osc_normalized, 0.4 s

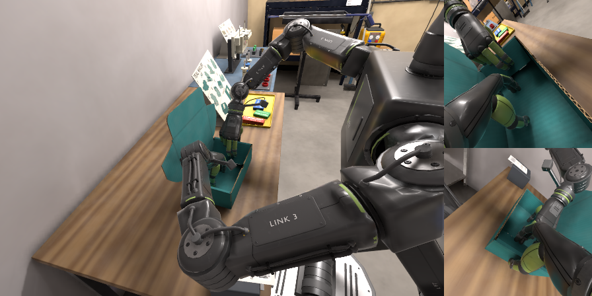R 435 -108 57, -1 -3 -100, -4 100 -3, 40, tips 15 21 124, 23 75 125, 6 77 125, -10 41 62, -21 39 57. L 458 19 17, 2 0 -100, -3 100 0, 63, tips 15 -8 124, 23 -84 126, 6 -87 126, -10 -40 66, -21 -39 60. Base. Camera 204 490 592, 34 -70 -63, -92 -40 -5

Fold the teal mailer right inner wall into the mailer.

[0.002, -0.006, -0.098, -0.297, -0.017, 0.008, 0.60, -0.002, 0.025, -0.007, 0.001, -0.023, 0.000, 0.000, -0.023, -0.001, 0.000, 0.000, 0.000, 0.000, 0.000, 0.000, 0.000, 0.002, 0.000, 0.000, 0.000, 0.000, -0.36, 0.000, 0.000, 0.000, 0.004, -0.014, 0.000, 0.004, 0.008, 0.002, 0.000, 0.000, 0.000, 0.000, 0.000, 0.000, 0.000, 0.000, 0.000]
